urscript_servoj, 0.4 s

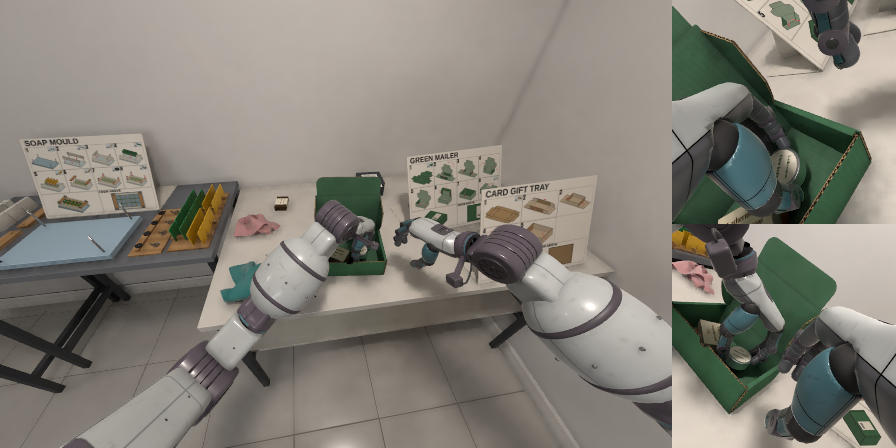R joints 45 52 -26 129 42 -55 19, 650 -169 926, 29 18 -94, 80 49 34, 50, tips 21 22 153, 30 93 154, 6 93 154. L joints 56 13 -36 107 18 -82 18, 728 -44 840, 6 -3 -100, -91 41 -7, 47, tips 22 -24 154, 30 -90 154, 5 -92 155. Torso joints 445. Base. Head 4 42. Camera 217 6 1408, 74 5 -67, 7 -100 0
servoj([0.7888, 0.9010, -0.4532, 2.2442, 0.7351, -0.9640, 0.3346]) # right
rq_move(148) # right
set_thumb([0.021, 0.022, 0.153]) # right
set_index([0.030, 0.093, 0.154]) # right
set_middle([0.006, 0.093, 0.154]) # right
servoj([0.9797, 0.2251, -0.6250, 1.8591, 0.3127, -1.4347, 0.3181]) # left
rq_move(155) # left
set_thumb([0.022, -0.024, 0.154]) # left
set_index([0.030, -0.090, 0.154]) # left
set_middle([0.005, -0.092, 0.155]) # left
set_torso([0.445])
set_base([0.000, 0.000, 0.0000])
set_head([0.0687, 0.7317])

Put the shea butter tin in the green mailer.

servoj([0.7881, 0.9015, -0.4526, 2.2451, 0.7347, -0.9636, 0.3350]) # right
set_index([0.030, 0.093, 0.155]) # right
set_middle([0.006, 0.094, 0.155]) # right
servoj([0.9430, 0.2299, -0.6348, 1.8298, 0.2911, -1.3679, 0.3122]) # left
rq_move(186) # left
set_thumb([0.023, -0.043, 0.150]) # left
set_index([0.030, -0.079, 0.152]) # left
set_middle([0.006, -0.084, 0.153]) # left
set_base([0.000, 0.000, -0.0001])
